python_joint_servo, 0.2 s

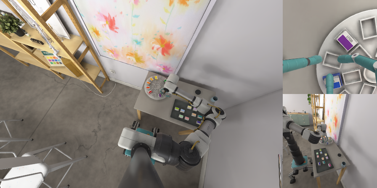R joints 63 35 -84 111 65 -89 35, 509 -83 55, 1 0 -100, 77 64 0, 36, tips 0 -24 199, 21 12 199, -21 12 199. Torso joints 429. Base. Camera 37 11 1128, 34 12 -93, 31 -95 0
arm.servo_j([1.099, 0.616, -1.460, 1.942, 1.136, -1.552, 0.611])
arm.gripper.move(0.036)
arm.move_thumb(0.000, -0.024, 0.199)
arm.move_index(0.021, 0.012, 0.199)
arm.move_middle(-0.021, 0.012, 0.199)
torso.move(0.429)
base.move(0.000, 0.000, 0.000)

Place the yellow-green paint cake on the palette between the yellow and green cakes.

arm.servo_j([1.059, 0.772, -1.454, 2.089, 1.125, -1.540, 0.674])
arm.move_middle(-0.022, 0.012, 0.199)
